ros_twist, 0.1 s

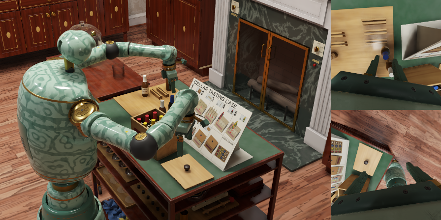R 420 -382 1040, 0 0 -100, -72 -70 0, 110. L 655 194 961, 12 -2 -99, -20 -98 0, 36. Base. Camera -286 -1653 2072, 38 77 -51, 90 -44 0

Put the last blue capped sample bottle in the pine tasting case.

right_twist: {linear: {x: 0.000, y: 0.000, z: 0.000}, angular: {x: 0.00, y: 0.00, z: 0.00}}
right_gripper: {position: 0.110}
left_twist: {linear: {x: 0.002, y: -0.003, z: -0.023}, angular: {x: 0.00, y: 0.00, z: 0.00}}
left_gripper: {position: 0.036}
cmd_vel: {linear: {x: 0.000, y: 0.000}, angular: {z: 0.00}}
